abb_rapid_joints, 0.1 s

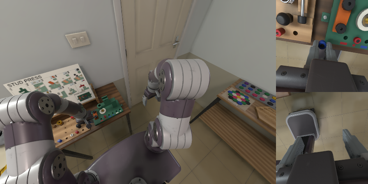R joints 29 -13 26 123 0 44 -29, 276 -309 195, 0 0 -100, 0 -100 0, 94. L joints -10 23 25 108 -5 19 15, 421 129 61, 9 1 -100, 1 -100 -1, 18. Torso joints 647. Base. Camera 7 -40 738, 54 -33 -77, -52 -86 0
T_ROB_R: MoveAbsJ [29.0,-13.1,26.5,123.1,-0.1,43.6,-29.0], vmax, fine, tool0;
T_ROB_R: g_MoveTo 94.0;
T_ROB_L: MoveAbsJ [-10.3,23.0,25.1,107.9,-4.6,19.0,14.9], vmax, fine, tool0;
T_ROB_L: g_MoveTo 17.6;
Set_torso [647.2];
Set_base [0.0,0.0,0.0];

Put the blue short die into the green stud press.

T_ROB_R: MoveAbsJ [29.1,-13.0,26.5,123.1,0.0,43.6,-29.1], vmax, fine, tool0;
T_ROB_L: MoveAbsJ [-18.0,24.2,23.5,104.9,-4.3,22.6,22.2], vmax, fine, tool0;
T_ROB_L: g_MoveTo 9.6;
Set_base [-0.1,-0.1,0.0];
